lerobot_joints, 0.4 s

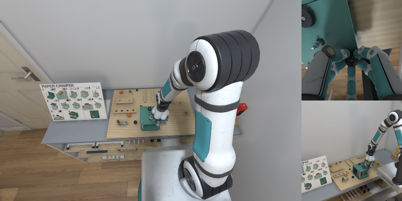R joints -16 20 136 9 22 166, 410 113 146, 2 6 -100, -93 -37 -4, 24, tips 0 -20 146, 18 -6 146, 11 16 146, -12 16 146, -19 -7 146. Torso joints 768. Base. Camera 16 184 905, 59 -3 -81, -5 -100 0
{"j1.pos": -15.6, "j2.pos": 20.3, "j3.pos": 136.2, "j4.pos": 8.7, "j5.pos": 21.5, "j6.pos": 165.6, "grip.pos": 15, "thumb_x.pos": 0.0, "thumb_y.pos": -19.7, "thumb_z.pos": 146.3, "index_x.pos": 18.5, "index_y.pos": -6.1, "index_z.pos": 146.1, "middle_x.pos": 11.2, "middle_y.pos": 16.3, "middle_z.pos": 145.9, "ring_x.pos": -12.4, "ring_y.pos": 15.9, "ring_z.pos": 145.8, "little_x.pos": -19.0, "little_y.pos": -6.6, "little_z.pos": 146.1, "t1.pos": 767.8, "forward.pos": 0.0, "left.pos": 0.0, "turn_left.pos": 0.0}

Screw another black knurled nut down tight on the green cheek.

{"j1.pos": -15.3, "j2.pos": 18.0, "j3.pos": 136.4, "j4.pos": 9.0, "j5.pos": 23.6, "j6.pos": 137.6, "grip.pos": 17, "thumb_x.pos": 0.0, "thumb_y.pos": -21.3, "thumb_z.pos": 146.4, "index_x.pos": 20.4, "index_y.pos": -7.1, "index_z.pos": 146.2, "middle_x.pos": 12.5, "middle_y.pos": 17.3, "middle_z.pos": 146.2, "ring_x.pos": -13.6, "ring_y.pos": 17.8, "ring_z.pos": 146.0, "little_x.pos": -20.6, "little_y.pos": -6.8, "little_z.pos": 146.3, "t1.pos": 767.9, "forward.pos": 0.1, "left.pos": 0.0, "turn_left.pos": 0.0}
